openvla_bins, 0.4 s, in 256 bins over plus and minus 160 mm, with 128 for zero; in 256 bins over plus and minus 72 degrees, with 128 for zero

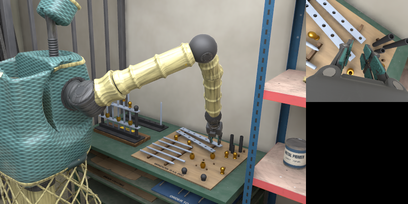R 356 208 1863, 20 60 77, 93 14 -35, 32. Base. Camera 915, 0 -94 -33

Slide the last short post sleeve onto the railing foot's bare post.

188 137 118 123 129 131 73 128 128 128
